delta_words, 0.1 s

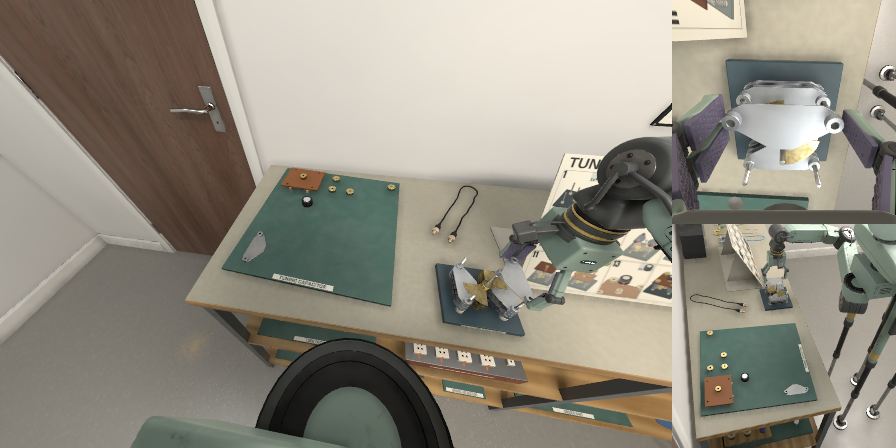R 359 388 213, 0 100 0, -15 0 -99, 96. Base. Camera 495, 0 74 67, 100 0 0

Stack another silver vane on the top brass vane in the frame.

R down 3 close 9 B500500500
